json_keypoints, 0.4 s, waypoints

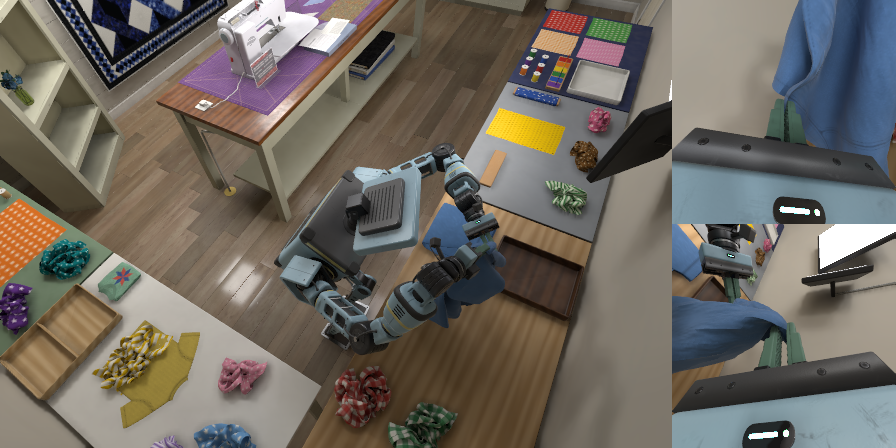R 561 -36 615, 40 87 -29, 16 25 95, 9. L 596 98 435, 68 -73 -7, -68 -60 -42, 3. Base. Camera 532 -683 1576, -34 46 -82, 87 49 -8
{"right": {"points": [513.8, -140.5, 650.0, 558.9, -39.7, 600.9, 563.6, -32.5, 628.6]}, "left": {"points": [513.8, 184.7, 443.1, 588.2, 90.7, 430.4, 603.9, 104.6, 440.1]}, "base": [0.0, 0.0, 0.000]}

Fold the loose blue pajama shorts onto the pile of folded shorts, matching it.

{"right": {"points": [506.7, -142.6, 642.3, 557.3, -44.7, 593.1, 562.0, -38.1, 617.8]}, "left": {"points": [509.8, 201.8, 469.0, 588.3, 112.1, 451.7, 600.0, 122.1, 464.4]}, "base": [0.0, 0.1, 0.000]}
